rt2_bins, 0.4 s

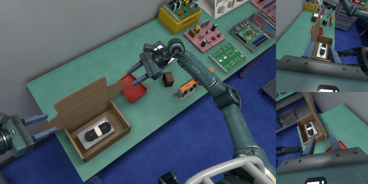R 581 -97 240, 15 77 -62, 98 -19 0, 46. L 530 252 306, 12 -86 -50, -99 -14 -1, 46. Base. Camera 224 169 970, 35 -30 -89, -52 -85 9

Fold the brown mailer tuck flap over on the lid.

0 141 132 118 128 128 142 149 157 131 114 127 129 121 147 128 128 128
